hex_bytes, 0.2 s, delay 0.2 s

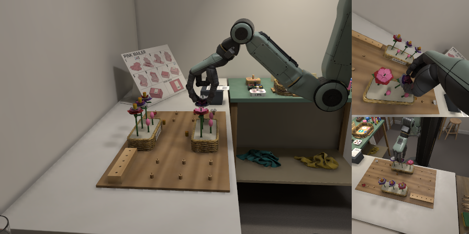R 82 308 1053, -3 100 1, -90 -4 43, 31, tips 20 32 149, 31 81 150, 9 81 150, -14 49 78. Base. Camera 1261, -1 34 94, 100 4 0

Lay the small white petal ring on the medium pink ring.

67384F7987FC7F88BDBB1800800800800800800800800800800800800800800800
